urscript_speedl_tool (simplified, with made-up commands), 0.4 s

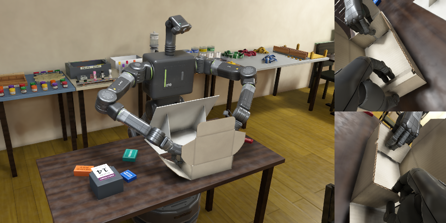R 103 850 1291, 21 98 -1, 97 -20 16, 0, tips 16 38 106, 19 52 109, 6 45 62, -11 43 56, -22 42 51. L 310 831 1392, 7 100 4, 88 -8 47, 32, tips 15 -33 125, 24 -79 126, 6 -80 125, -10 -40 65, -21 -39 60. Base. Camera 885, 1 40 92, 100 -3 0

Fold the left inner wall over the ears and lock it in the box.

right: speedl(in_tool([0.000, 0.000, 0.000, 0.00, 0.00, 0.00]), a=5)
right: rq_move(255)
right: set_thumb([0.000, 0.000, 0.000])
right: set_index([0.000, 0.000, 0.000])
right: set_middle([0.000, 0.000, 0.000])
right: set_ring([0.000, 0.000, 0.000])
right: set_little([0.000, 0.000, 0.000])
left: speedl(in_tool([-0.001, -0.010, 0.000, -0.03, 0.00, 0.00]), a=5)
left: rq_move(237)
left: set_thumb([0.005, -0.045, -0.019])
left: set_index([-0.002, 0.030, -0.006])
left: set_middle([0.000, 0.028, -0.005])
left: set_ring([0.000, 0.000, -0.006])
left: set_little([0.001, 0.001, -0.004])
set_base([0.000, 0.000, 0.000])
